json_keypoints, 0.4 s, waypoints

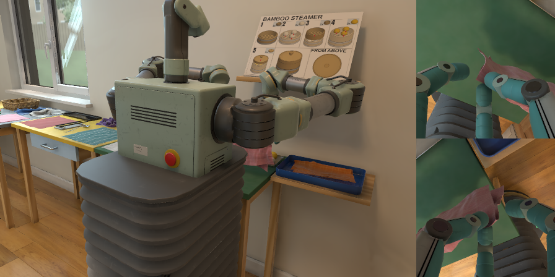R 486 -104 171, 11 0 -99, -86 -49 -9, 17, tips 0 -5 145, 28 16 147, -11 6 148. L 485 121 169, 10 0 -99, 86 -50 9, 14, tips 0 7 146, 25 -14 147, -7 -6 145. Base. Camera -566 -478 484, 81 51 -28, 54 -84 3
{"right": {"points": [473.4, -104.0, 290.6, 502.3, -94.7, 173.0, 470.0, -113.2, 169.5], "thumb": [0.0, -5.1, 145.3], "index": [28.2, 16.4, 146.6], "middle": [-11.0, 5.7, 147.7]}, "left": {"points": [472.6, 121.3, 288.6, 499.7, 112.8, 170.8, 470.3, 130.0, 167.7], "thumb": [0.0, 7.5, 145.7], "index": [24.6, -14.4, 146.5], "middle": [-7.0, -6.3, 145.5]}, "base": [0.0, 0.0, 0.000]}

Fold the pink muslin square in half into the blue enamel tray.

{"right": {"points": [473.2, -98.5, 291.2, 495.7, -93.9, 172.9, 476.4, -105.0, 170.9], "thumb": [0.0, -4.1, 144.9], "index": [28.0, 16.4, 146.6], "middle": [-3.3, 2.1, 144.2]}, "left": {"points": [472.4, 126.8, 288.1, 493.6, 120.9, 169.7, 476.2, 131.0, 167.8], "thumb": [0.0, 2.6, 143.3], "index": [25.0, -14.0, 146.6], "middle": [-2.5, -1.6, 142.8]}, "base": [4.6, -42.4, 0.002]}
